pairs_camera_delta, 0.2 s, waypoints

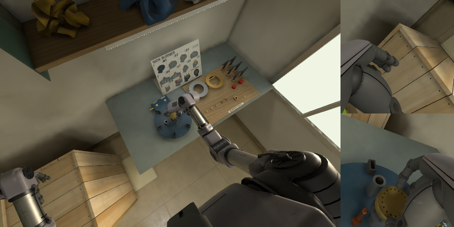R 17 11 880, -1 44 90, -100 2 -2, 29, tips 16 16 111, 23 75 110, 5 45 62, -12 43 56, -28 40 50. L -577 346 564, 10 83 55, 56 41 -72, 96, tips 15 12 123, 26 -105 124, 5 -106 125, -16 -106 122, -40 -102 103. Base. Camera 943, 0 -36 -93

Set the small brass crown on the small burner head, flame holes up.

R: position x=+0 y=+1 z=+2 rotation rx=+0.1 ry=+0.0 rz=+0.0 grip=-15 thumb thumb_x=+3 thumb_y=+26 thumb_z=-6 index index_x=-2 index_y=-24 index_z=-14 middle middle_x=+0 middle_y=+0 middle_z=+1 ring ring_x=+0 ring_y=+0 ring_z=+0 little little_x=+0 little_y=-1 little_z=+1 | L: position x=+0 y=-1 z=+1 rotation rx=+0.1 ry=+0.1 rz=+0.0 | base forward=+0 left=+0 turn_left=+0.0
